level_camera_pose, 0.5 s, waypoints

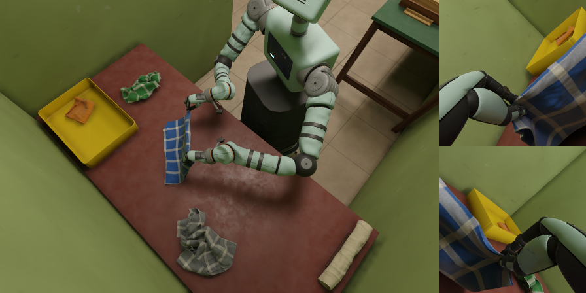R -134 1033 651, -47 88 -1, -88 -47 -3, 0, tips 14 31 104, 18 41 105, 3 34 103. L -126 1032 388, -47 88 -2, 88 47 3, 0, tips 17 -36 104, 19 -46 107, 4 -34 102. Base. Camera 1178, 1 91 40, 100 -1 0
R467758413453588499412453497000t500500500i500500500m500500500 L468758347453588498588547503000t500500500i500500500m500500500 B500500500

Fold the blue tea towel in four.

R479768413451587499413451497000t500517493i497487494m501498499 L481768347451587499587549503000t498485493i497519492m500499500
